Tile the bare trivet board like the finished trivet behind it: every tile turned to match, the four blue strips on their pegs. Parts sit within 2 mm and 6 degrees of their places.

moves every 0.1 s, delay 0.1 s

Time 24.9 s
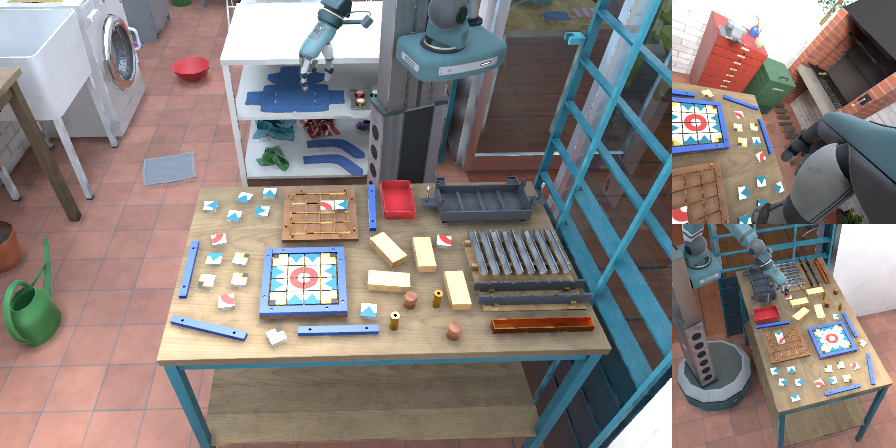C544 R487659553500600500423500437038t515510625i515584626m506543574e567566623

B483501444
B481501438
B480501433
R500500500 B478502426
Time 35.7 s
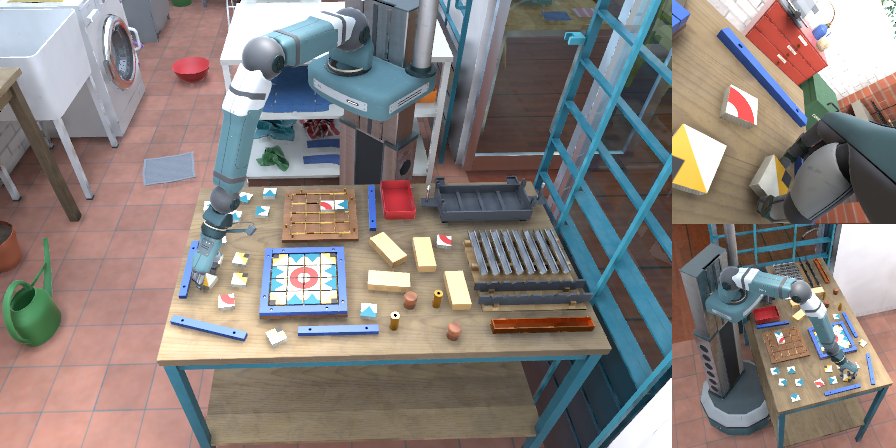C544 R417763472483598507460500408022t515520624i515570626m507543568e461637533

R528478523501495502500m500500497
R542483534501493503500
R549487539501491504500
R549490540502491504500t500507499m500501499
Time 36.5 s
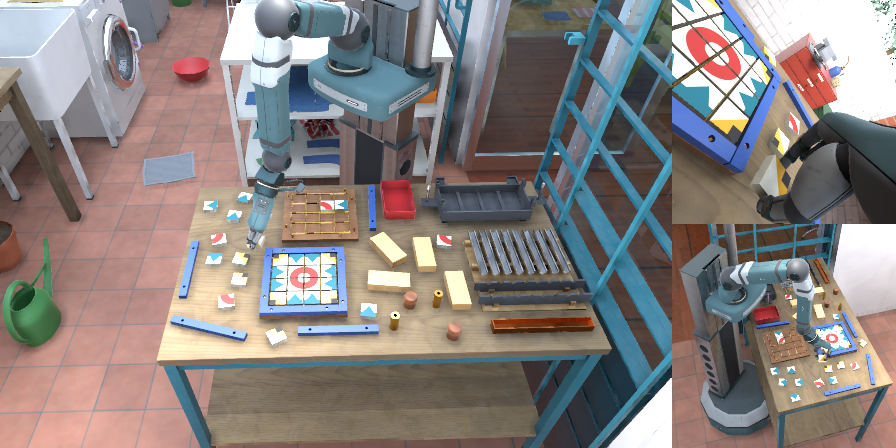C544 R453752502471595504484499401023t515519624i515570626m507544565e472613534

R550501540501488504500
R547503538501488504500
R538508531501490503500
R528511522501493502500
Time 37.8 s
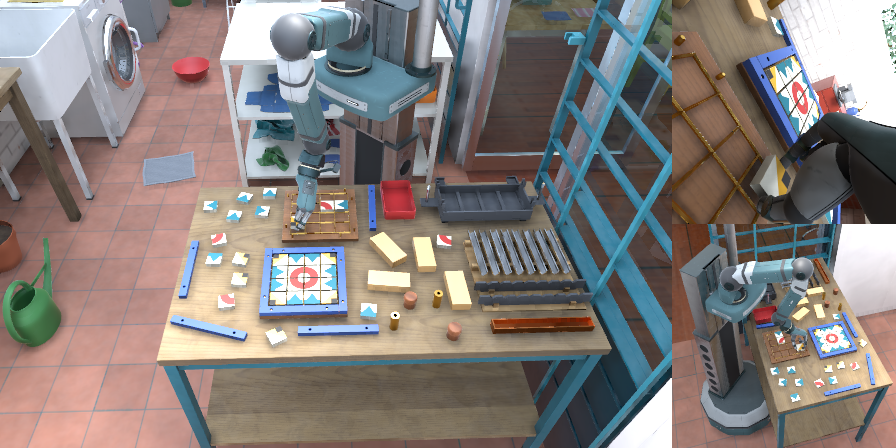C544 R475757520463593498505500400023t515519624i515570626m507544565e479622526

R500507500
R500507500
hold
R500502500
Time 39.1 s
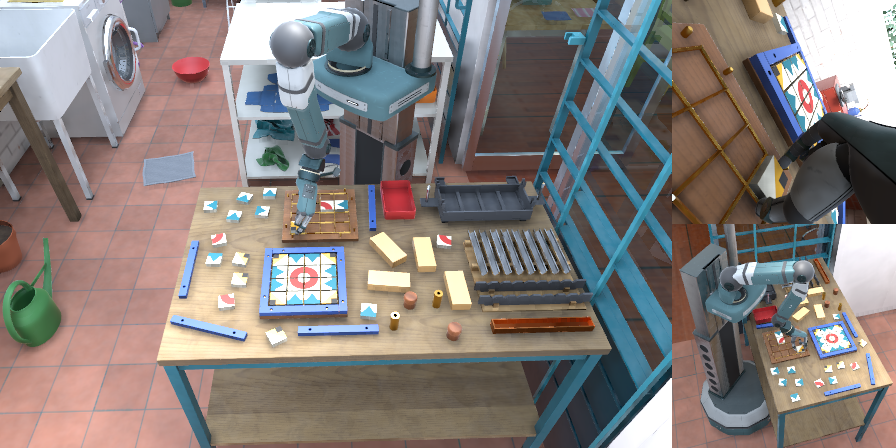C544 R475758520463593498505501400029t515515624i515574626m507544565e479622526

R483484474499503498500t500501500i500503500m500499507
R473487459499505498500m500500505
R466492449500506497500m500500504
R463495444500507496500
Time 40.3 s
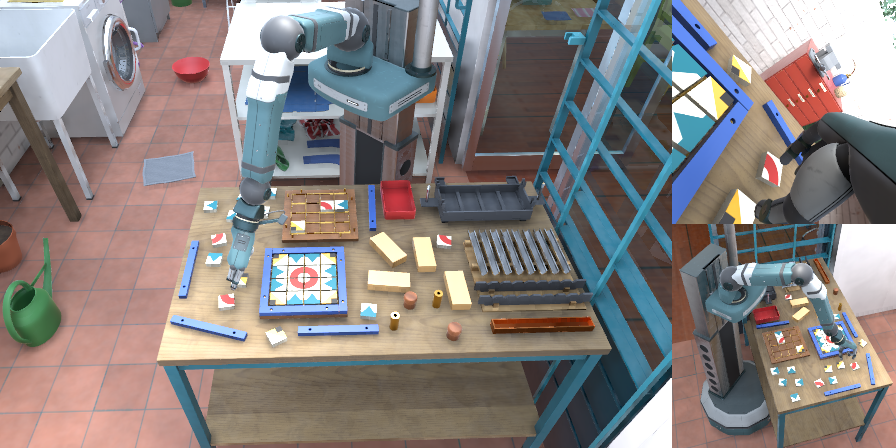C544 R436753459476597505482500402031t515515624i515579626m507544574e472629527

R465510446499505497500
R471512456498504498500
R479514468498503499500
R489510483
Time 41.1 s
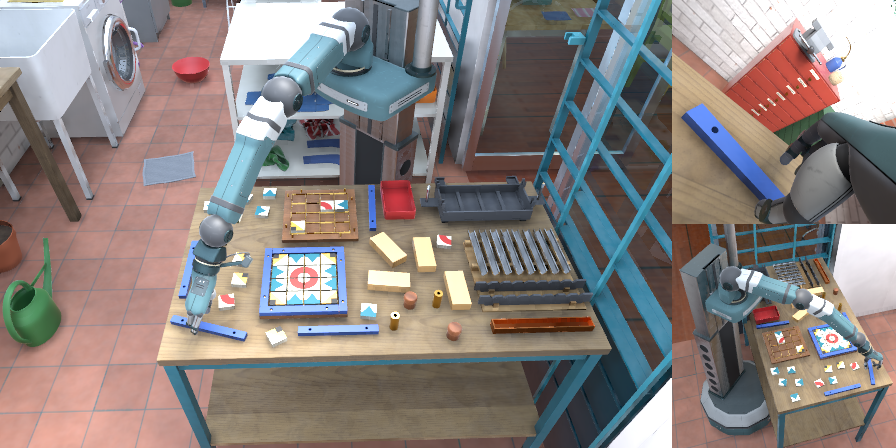C544 R421758435481598505475500403031t515515624i515579626m507544574e470658526

hold
hold
R499505501t500505500i500494500
R499510501
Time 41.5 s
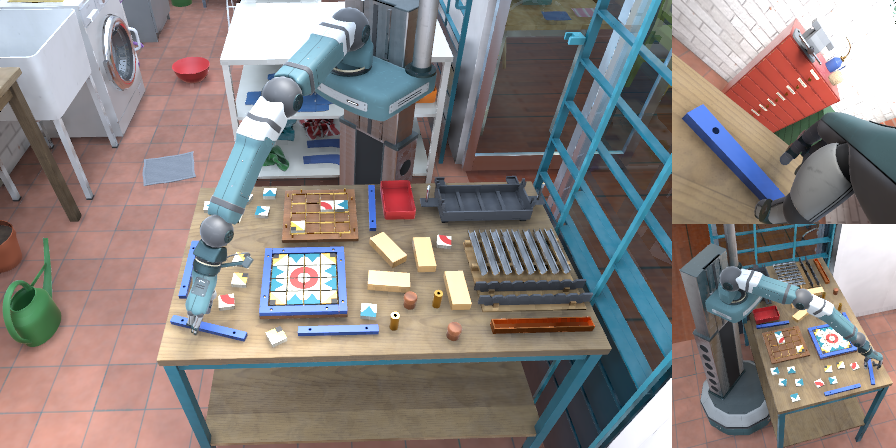C544 R421759435481598505475500403031t515515624i515579626m507544574e470659526

R499512501500499500500i500493500
R499509500t500504500i500493500
R500507500500500500500t500504500i500493500
R500504500t500504500i501493500
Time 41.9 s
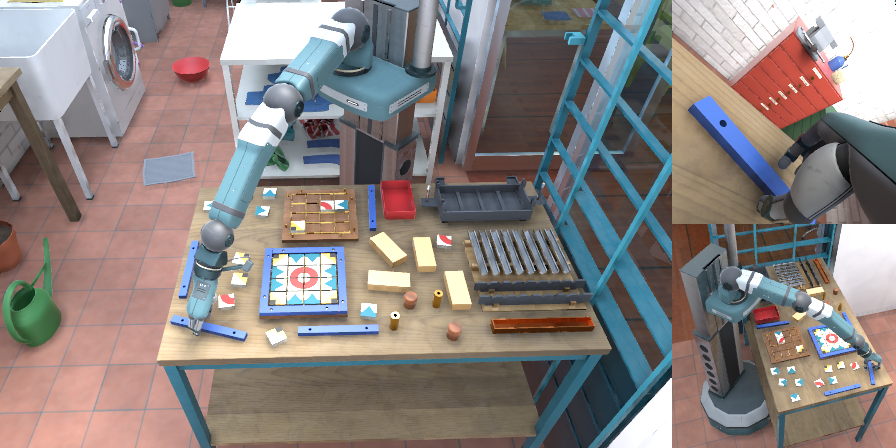C544 R421763435481598505475500403021t515521624i515570626m507544574e471665527

R500503500t500504500i501493500
R500501500t500504500i501493500
Rt500504500i500493500
Rt500505500i501493500
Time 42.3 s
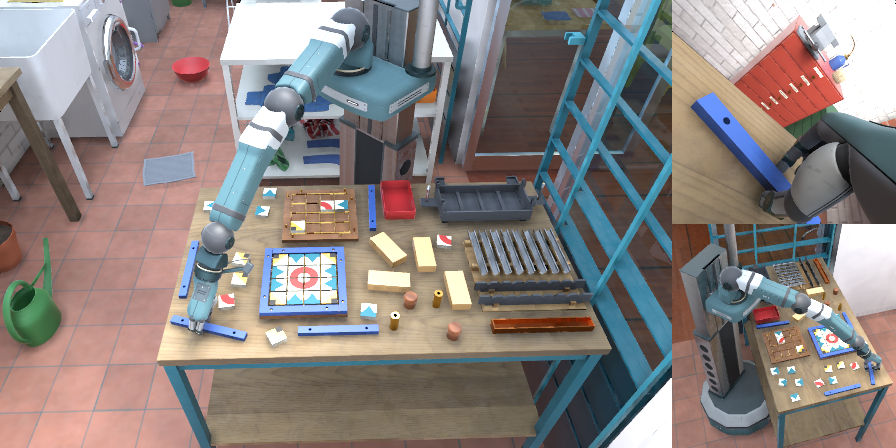C544 R421764435481598505475500403012t515526624i516562626m507544574e471666527

Rt500505500i501493500
Rt500502499i501495498
Rt500506498i501492497m500500498
Rt500509497i501491496m500500497
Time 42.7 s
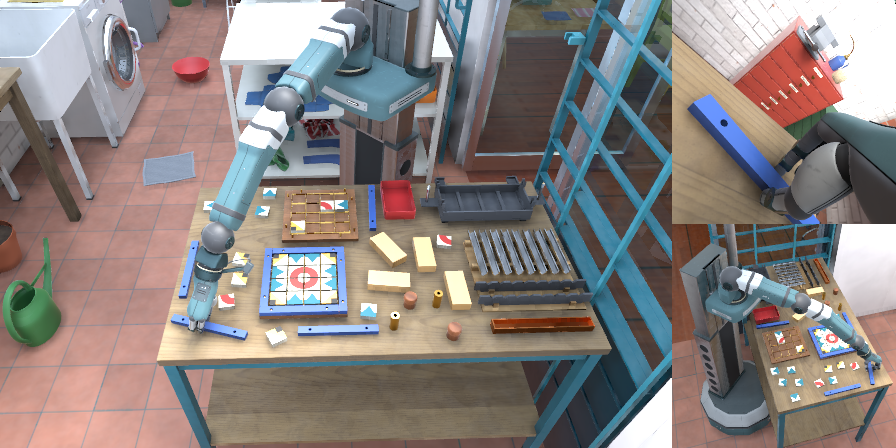C544 R421764435481598505475500403009t515527625i516558627m507544574e471666527

Rt501510498i501492497m500500497
R500499500500498501500t501510498m500500497
R501500500501490508500i501491497m500500497
R503501501502482515500
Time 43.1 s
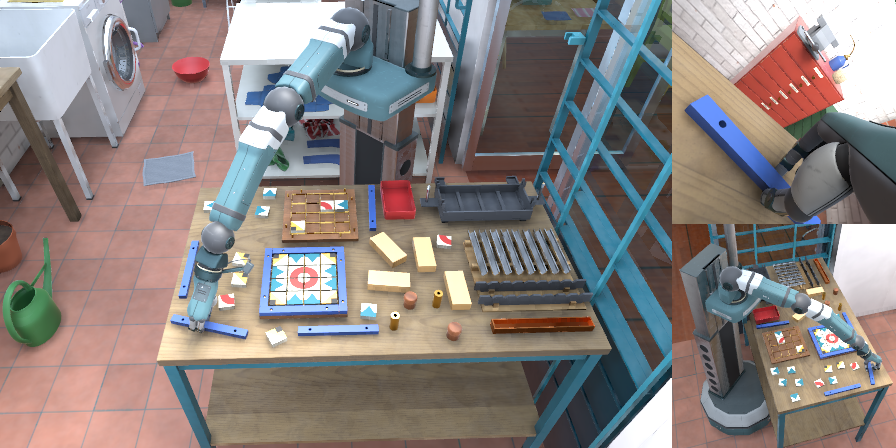C544 R421764435479598505478500403008t515527624i516558626m507544570e471665527

R504501501502478520500t501509498m500500497
R504502502501477522500
R504502503499480523500m500500497
R503502502498483521500
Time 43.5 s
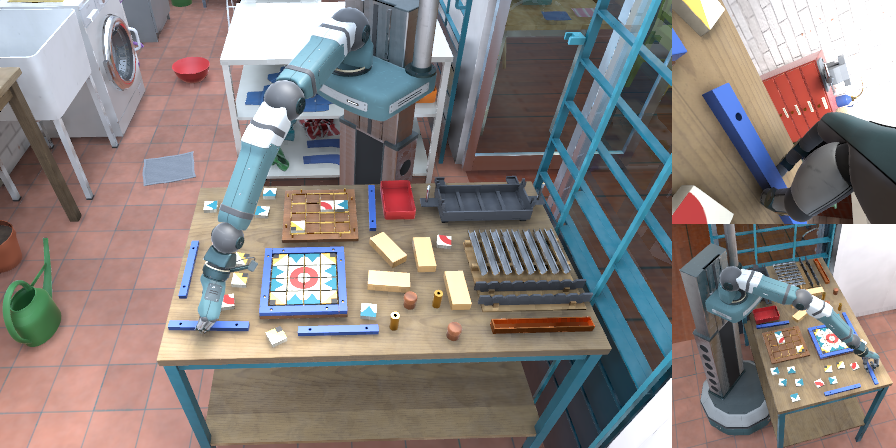C544 R421764435451587495509499400009t515527624i516558626m507544567e472659525

R502501501499490513500m500500497
R501498501
R500483501
R501468504500502497500m500501498
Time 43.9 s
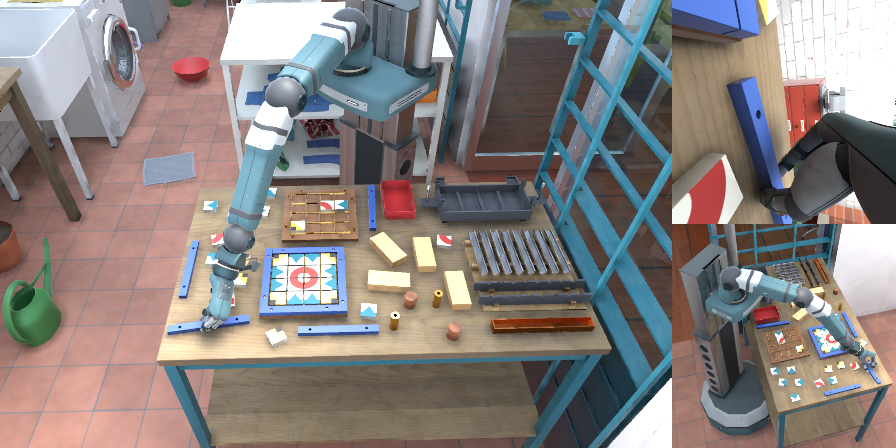C544 R422764436439578487522500402009t516527624i516558626m507544564e472655525

R509461517501510487500
R517463532503518477500
R521471541504524472500
R522480545505528470500
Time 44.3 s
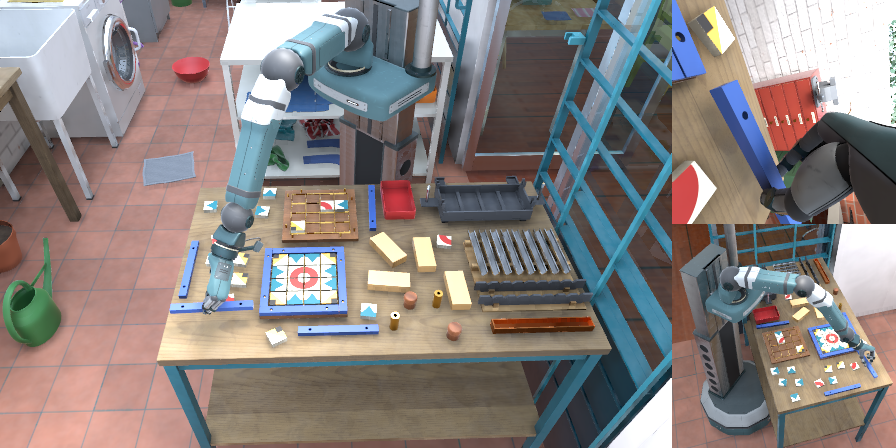C544 R427749445456590498504499400009t515527624i516558626m507545563e472631527

R522488546506531471500
R522491546507532473500
R522494547508534474500
R523496547508535476500
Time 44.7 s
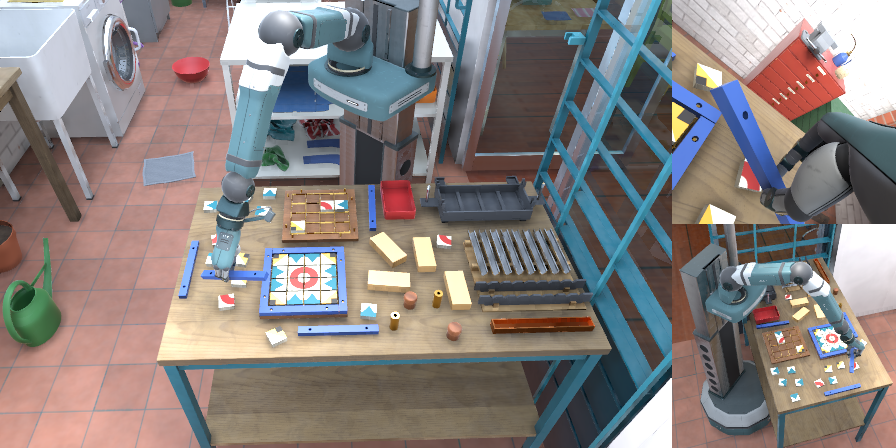C544 R438744465498599516463514408009t515527624i516558626m507545563e472616532

R523498548509536478500
R523499548511536480500
R523500548512537482500
R524500549512537484500
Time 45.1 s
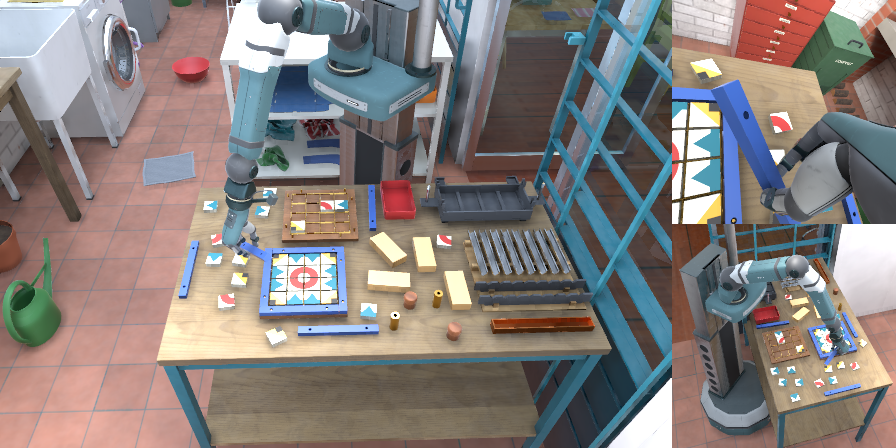C544 R449743485536591519431540440009t515527624i516558626m507545563e472608536

R525501549513538486500
R525502550515538487500
R526503550516538489500
R527504550518537491500
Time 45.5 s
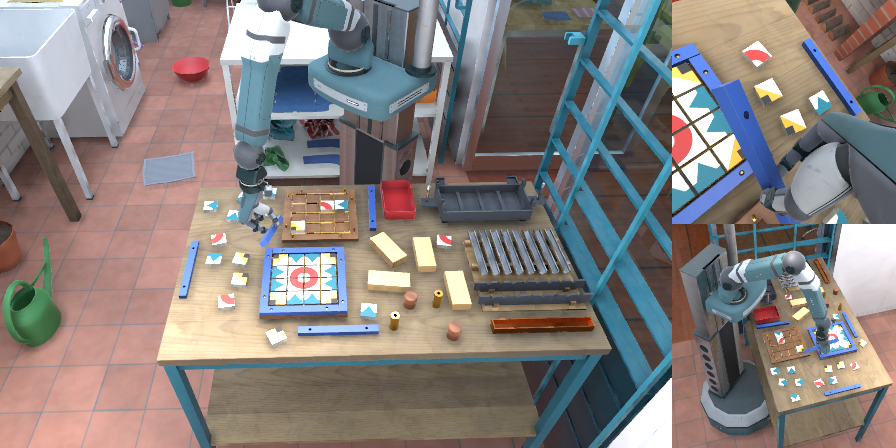C544 R461743505561579508421561492009t515527624i516558626m507545563e472603540

R528504550519537493500
R529504550520537495500
R531504551522536497500
R532505551524535499500
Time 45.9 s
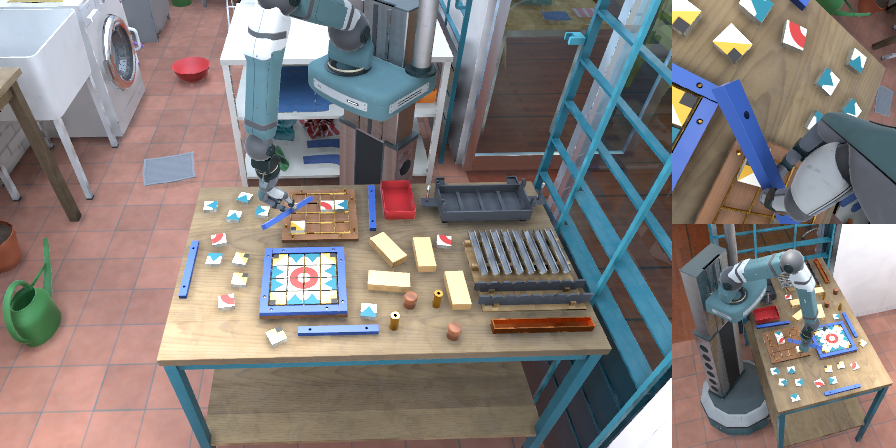C544 R472744526567574494437561548009t515527624i516558626m507545563e472602541

R533506550526534502500
R533506550527532504500
R534508551529530506500
R533510549529526508500
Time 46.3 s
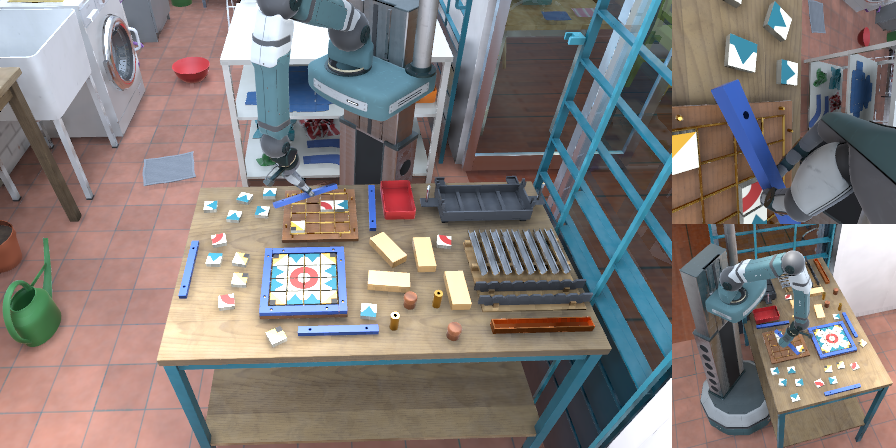C544 R485746547560580490469534589009t515527624i516558626m507545563e472607537

R527512540524519508500
R519512528518512507500
R510508515510506504500
R503503505
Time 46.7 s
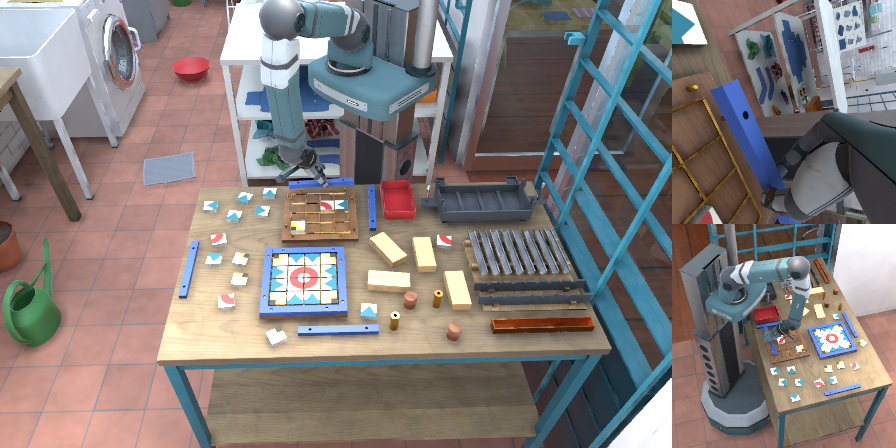C544 R495752563549587503491501600009t515527624i516558626m507545563e474616531

R500501501501500500500
hold
R500501500
R501505502500501502500
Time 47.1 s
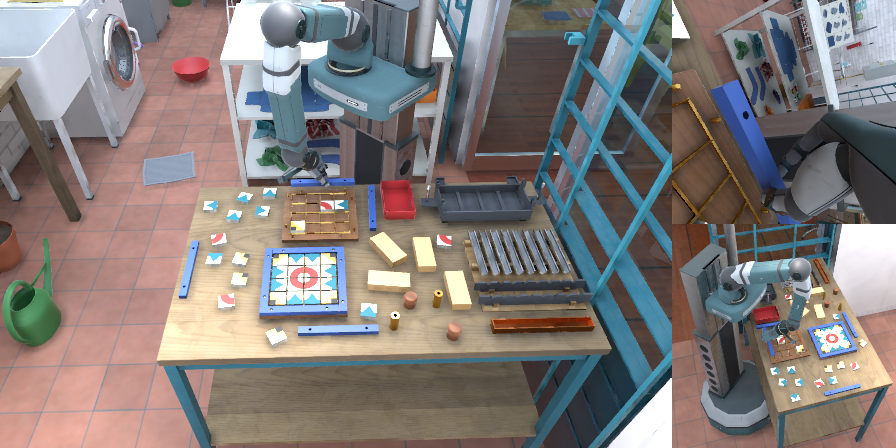C544 R495752564549587504492500600009t515527624i516558626m507545563e474616531

R502510503501503504500
R502510503
R501508501
R500504500
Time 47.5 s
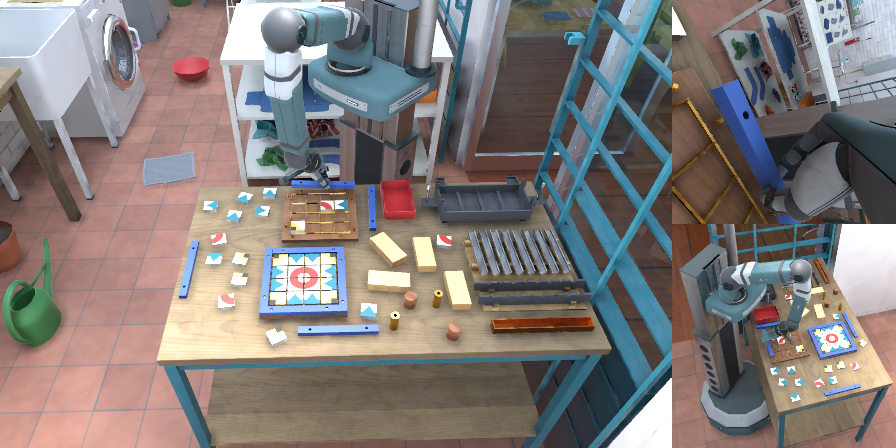C544 R496756565546589504495499600009t515527624i516558626m507545563e474620529

hold
hold
R500501500499500500500
R499502501499499499500
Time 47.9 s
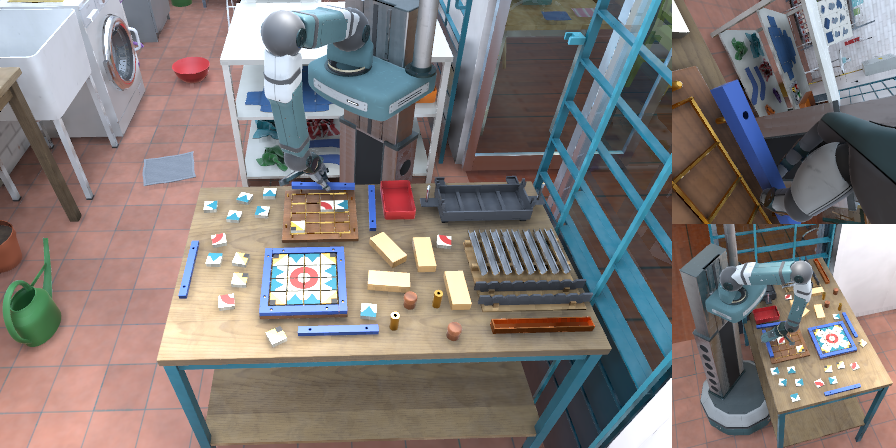C544 R495757565546589503494499600009t515527624i516558626m507545563e474620529

R499503501
R499505500
R500506500
R500506500
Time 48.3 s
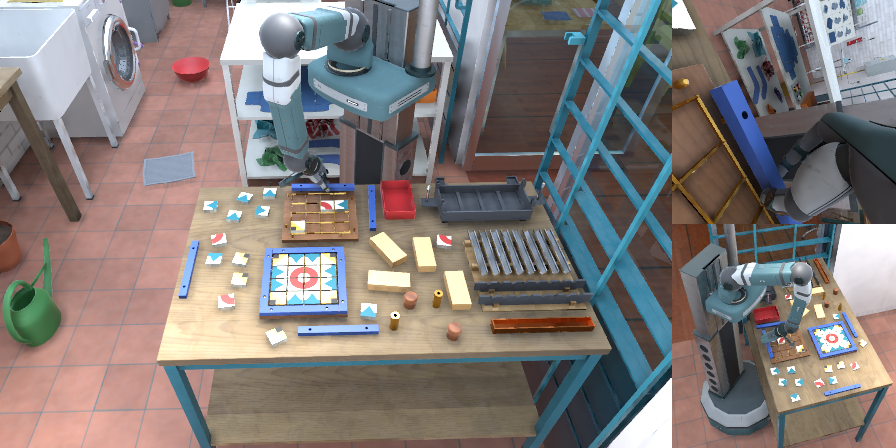C544 R495758565547588503494500600009t515527624i516558626m507545563e473622529

R500504500
hold
hold
R500498500
R500496500
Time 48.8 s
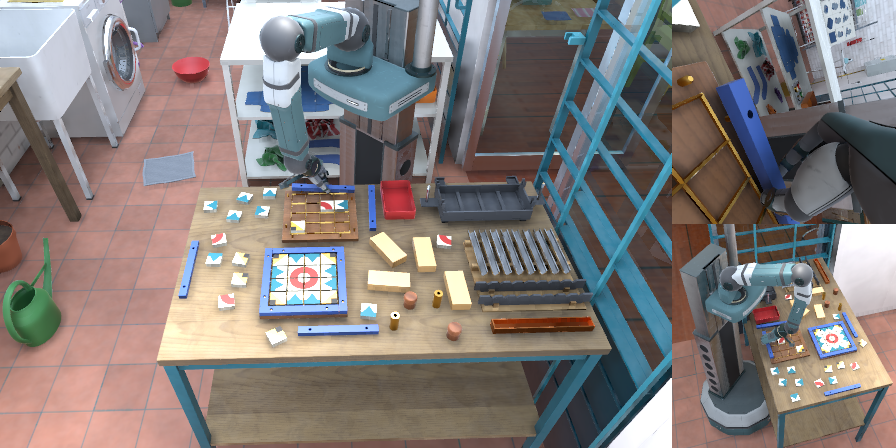C544 R495759565547588503494499600009t515527624i516558626m507545563e473623529

R500494501
R500493501
R500492500
R499493500
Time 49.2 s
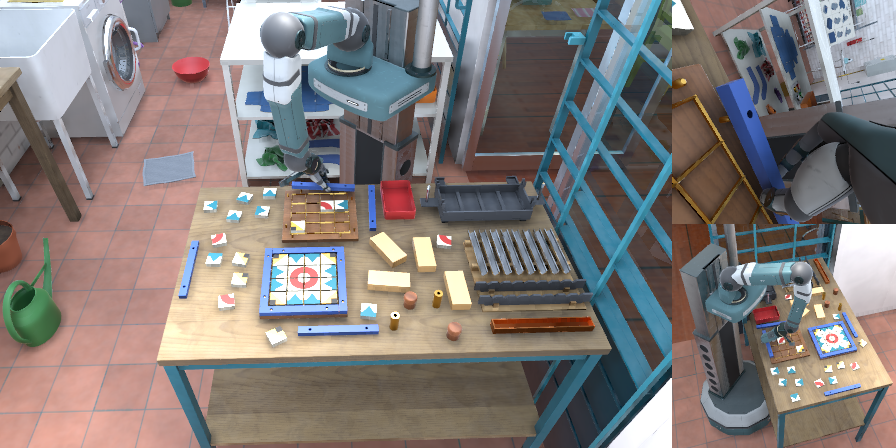C544 R495757565546588503494500600009t515527624i516558626m507545563e474620529

hold
hold
R500499500
hold
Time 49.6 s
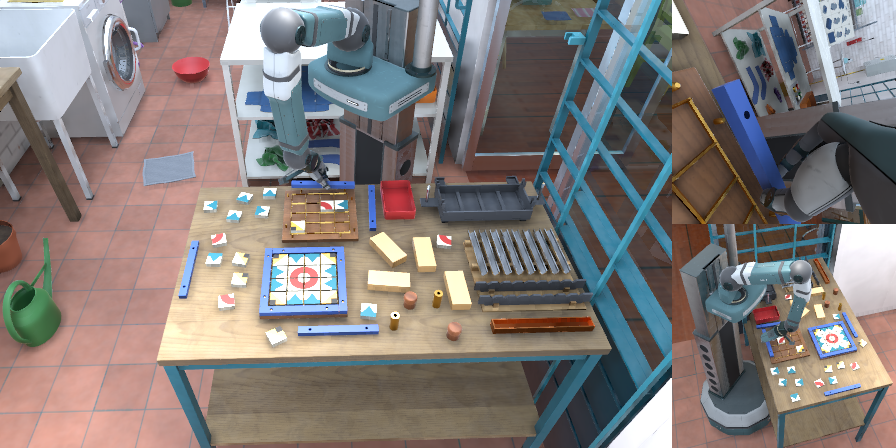C544 R495755565547588503494500600009t515527624i516558626m507545563e474619530

hold
R501501501496500502500
R501501502493500504500
R501502501494500503500
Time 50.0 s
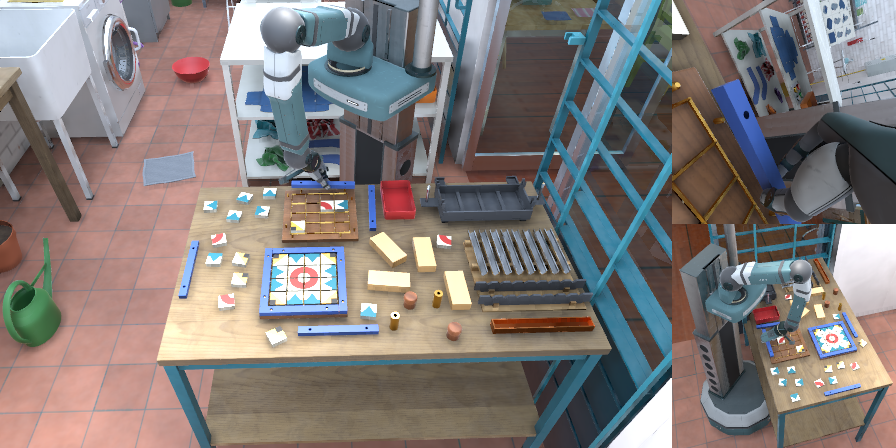C544 R496756565545589500494503600009t515527624i516558626m507545563e474618530

R500502500
R500502500
hold
hold
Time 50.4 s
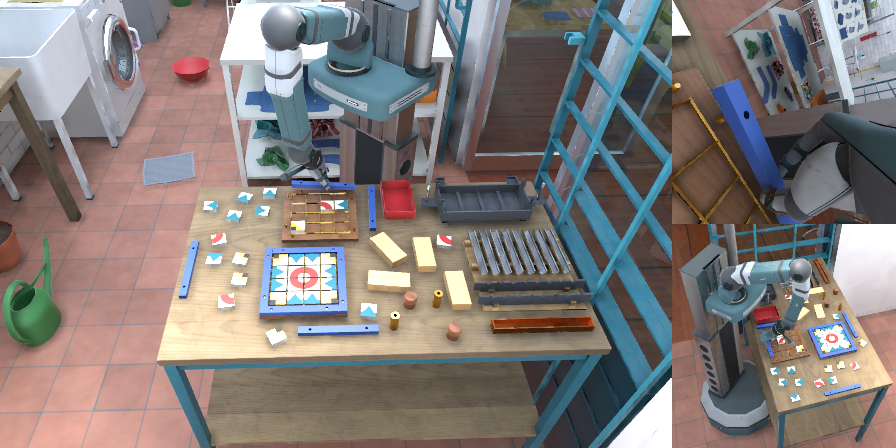C544 R496756565543590497494506600009t515527624i516558626m507545563e474618530

hold
R500503500
R500506500i501492498
hold
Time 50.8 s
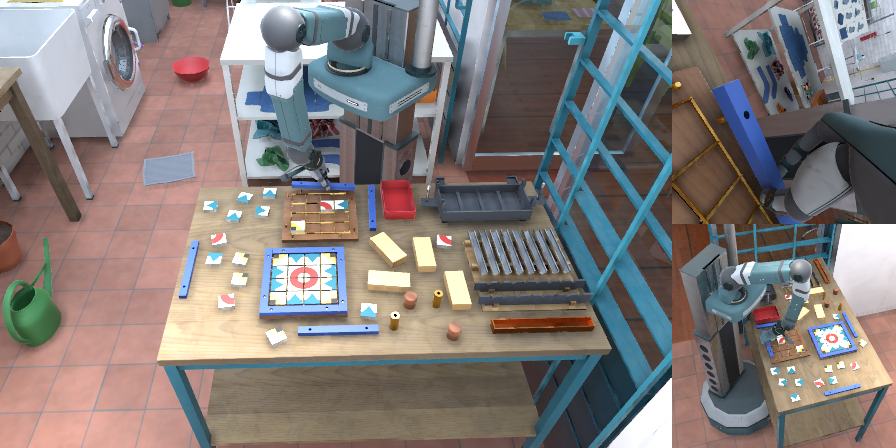C544 R496757565543590497494506600009t515527624i516558626m507545563e474618530

hold
R500500500
hold
R500501500
R500504500501500499500
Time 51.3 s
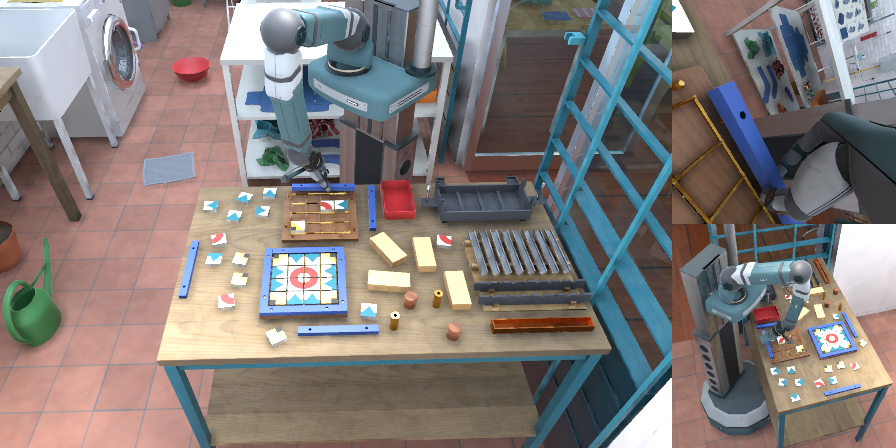C544 R495758565543590497494506600009t515528624i516558626m507545562e474619530

R499506499502500498500
R499505499
hold
hold
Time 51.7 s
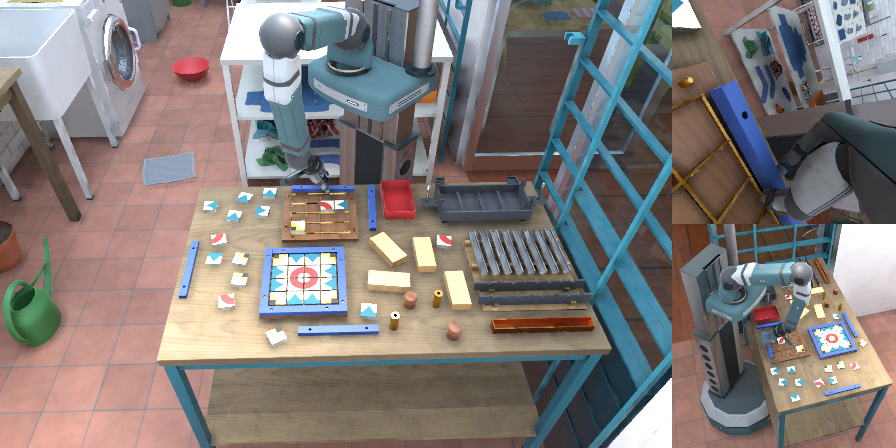C544 R495760564545589499493505600009t515527624i516558626m507545562e473622529

hold
R501500500t501505499i501496499
R501501500t501500500i500499500
Rt500498500i500502500
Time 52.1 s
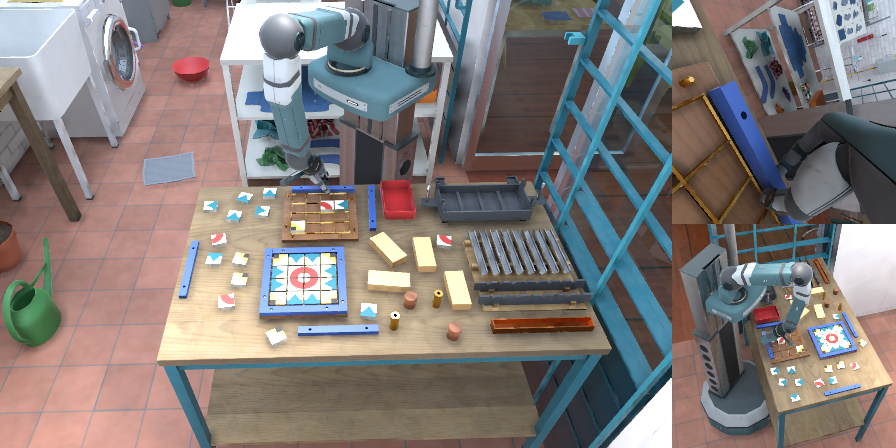C544 R495760565545589499493505600010t515527624i516558626m507545562e473622529

R500499500t500496500i499504500
R500494500t500493500i499512499m500500502
R500489499499499500500i499510499m500497504
R501484489495493498500t499500500i500506499m500500505
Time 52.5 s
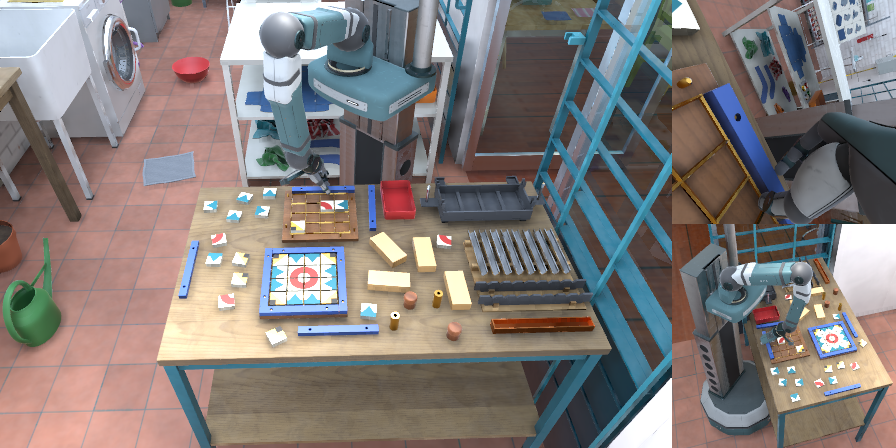C544 R495759565545589499493505600018t515522624i515565626m507545563e473621529

R501482476490485496500t500504500m499499507
R502484460484476494500t500505500m499500506
R502488448480470493500m500500505
R502492441478467493500i500499500m500500502
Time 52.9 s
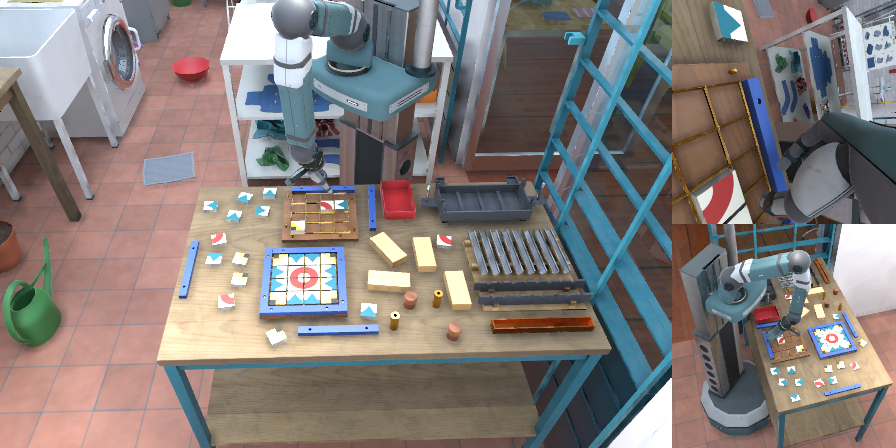C544 R497751549552585496463527589016t515525624i515569625m506543572e484609530

R502494440478466493500m500500502
R501496438478465494500m500500502
R501497437478465495500
R501498436478464497500
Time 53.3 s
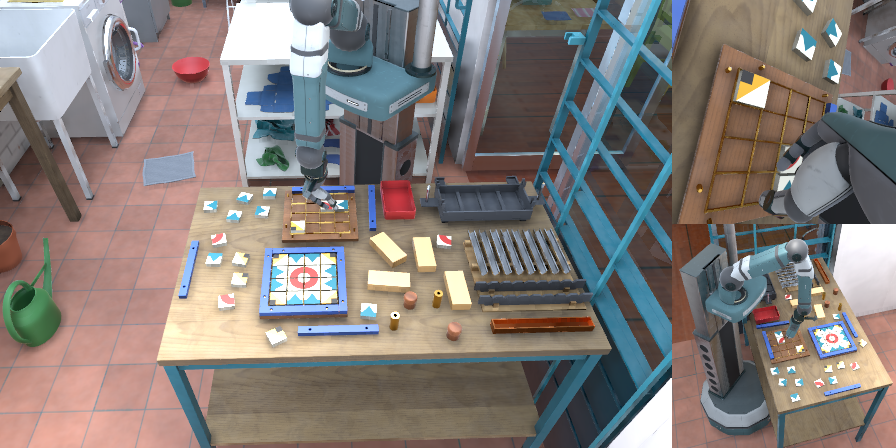C544 R499749522562579500431554547016t515525624i515568625m506543574e493604530

R501498436479464499500
R502499436480464500500
R503500435480465502500
R504500435480465504500
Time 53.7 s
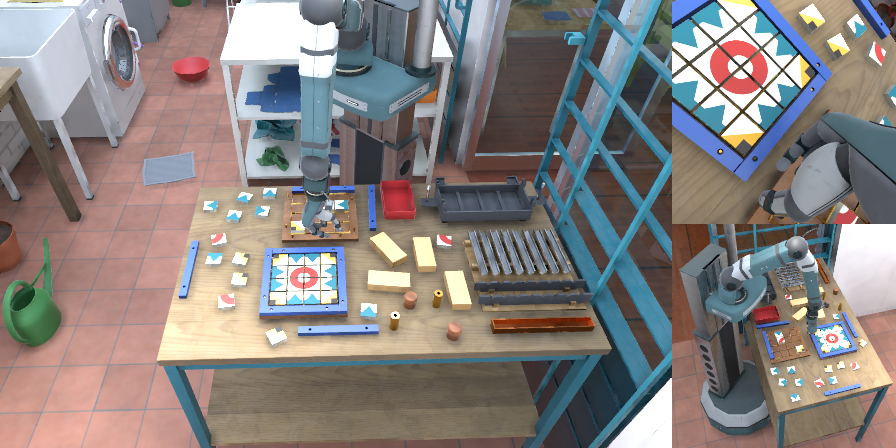C544 R501748495560580510421561489016t515525624i515568625m506543574e497606528

R505501435480465506500
R505502436481465508500
R506503436481466510500
R506505437481467512500
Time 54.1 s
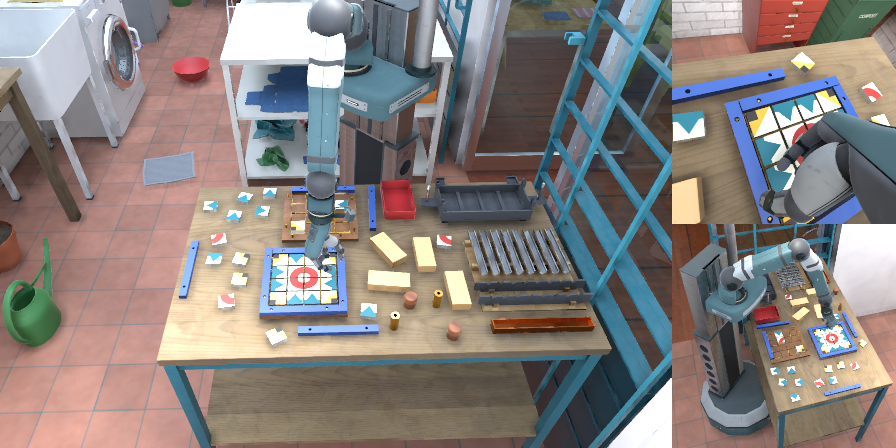C544 R503749468544589514436542436016t515525624i515568625m506543574e501613523

R506507437481468513500
R506510439482469515500
R506514442483472516500
R505519455486479513500
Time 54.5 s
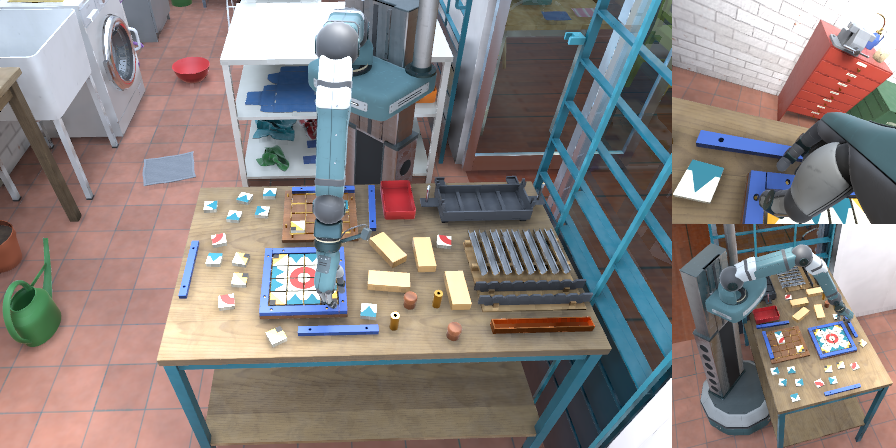C544 R505753442519598506467512406016t515525624i515568625m506543574e505627518

R503521470490486509500
R501514486494493505500
R500506496
hold
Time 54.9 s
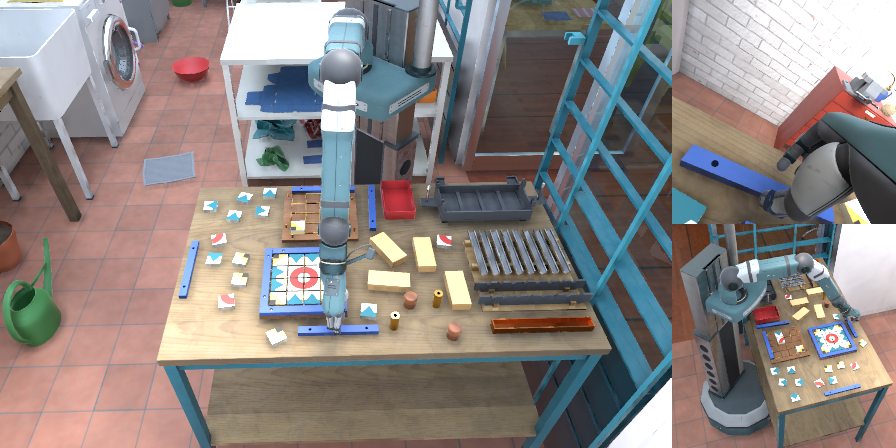C544 R506759433510599498480501402016t515525624i515568625m506543574e506636516

hold
R497506500t500501500
R496510499t500505499i500496499m500500499
R497511499t500501500i500501500m500501500
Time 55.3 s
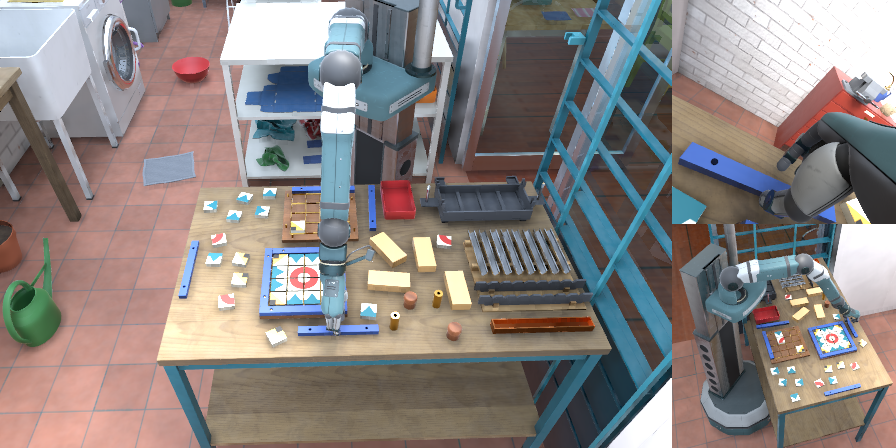C544 R505761433510599498479500402014t515526624i515568625m506543574e506638516

R499510500i500500501
R500507500m500500501
R500505501i500499500
hold
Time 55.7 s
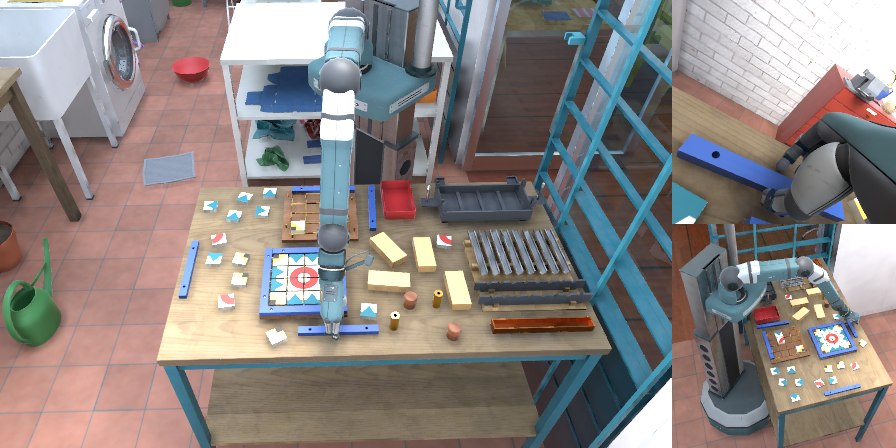C544 R505764433510599498479500402014t515527624i515568626m507543574e505641516

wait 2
Rt500505500i500495500
hold
Rt500505500i500495500
Rt499500500i500497500
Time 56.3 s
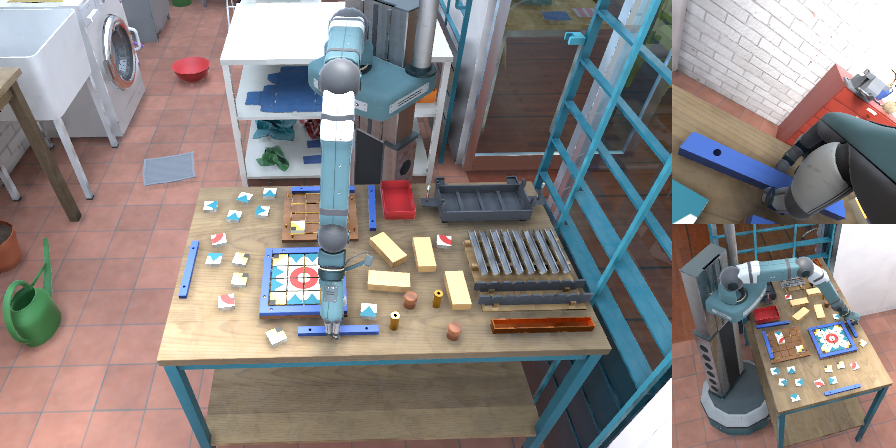C544 R505764433510599498479500402009t515530625i516564626m507543574e505641516

Rt500503499i500496499m500500499
R499500500t501507498i501492498m500500497
R500500499500498501500t501509498
R503500495501489507500t501509498i501492498m500500497
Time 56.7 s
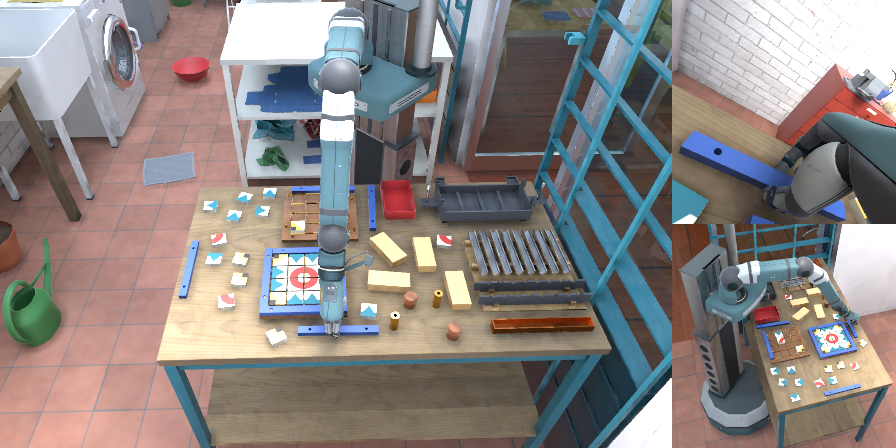C544 R505764433510599498479500402008t515530624i515562625m507543573e505642516

R507500491501479514500m500500497
R508500490500474518500t500508498m500500497
R508500491499472520500m500500497
R506501495497473520500
